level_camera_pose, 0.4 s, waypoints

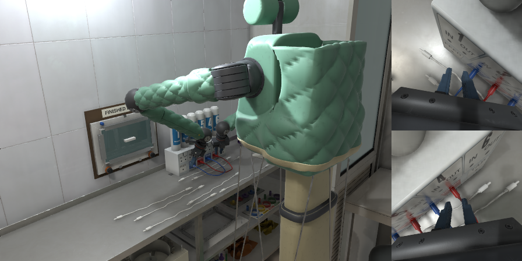R 114 803 1967, -12 91 39, 95 0 30, 24. L -54 804 1805, -38 91 14, 33 0 94, 24. Base. Camera 880, -1 31 95, 100 4 0
R529701742488591539595500530024 L486701701462591514533500594024 B500500500

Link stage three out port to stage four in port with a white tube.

R546702748508591540598500480024 L488702693460591494485500599024
